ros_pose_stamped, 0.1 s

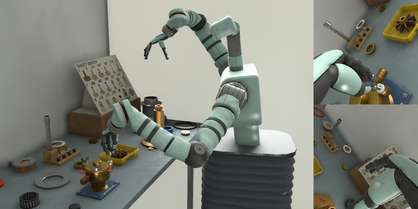R 404 1 442, 0 0 -100, 100 0 0, 81, tips 13 -10 103, 18 89 104, 3 90 105. L 500 419 141, 0 -1 -100, -85 52 0, 6, tips 13 -29 105, 18 -48 106, 3 -47 106. Base. Camera 64 1647 667, 20 -95 -26, -98 -20 -1
right_pose: {position: {x: 0.4039, y: 0.0009, z: 0.4418}, orientation: {x: 0.707, y: 0.707, z: 0.000, w: 0.000}}
right_gripper: {position: 0.0806}
right_thumb: {thumb_x: 0.0126, thumb_y: -0.0103, thumb_z: 0.1033}
right_index: {index_x: 0.0178, index_y: 0.0890, index_z: 0.1043}
right_middle: {middle_x: 0.0034, middle_y: 0.0896, middle_z: 0.1053}
left_pose: {position: {x: 0.4997, y: 0.4193, z: 0.1408}, orientation: {x: 0.490, y: -0.872, z: 0.003, w: 0.002}}
left_gripper: {position: 0.0057}
left_thumb: {thumb_x: 0.0128, thumb_y: -0.0294, thumb_z: 0.1049}
left_index: {index_x: 0.0175, index_y: -0.0480, index_z: 0.1059}
left_middle: {middle_x: 0.0032, middle_y: -0.0474, middle_z: 0.1056}
base: {forward: 0.0000, left: 0.0000, turn_left: 0.000}

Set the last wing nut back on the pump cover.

right_pose: {position: {x: 0.4041, y: 0.0011, z: 0.4419}, orientation: {x: 0.707, y: 0.707, z: 0.000, w: 0.000}}
left_pose: {position: {x: 0.5022, y: 0.4245, z: 0.1317}, orientation: {x: 0.483, y: -0.876, z: 0.002, w: 0.000}}
left_gripper: {position: 0.0000}
left_thumb: {thumb_x: 0.0140, thumb_y: -0.0422, thumb_z: 0.1009}
left_index: {index_x: 0.0169, index_y: -0.0390, index_z: 0.1027}
left_middle: {middle_x: 0.0036, middle_y: -0.0427, middle_z: 0.1036}
base: {forward: 0.0001, left: 0.0001, turn_left: 0.000}
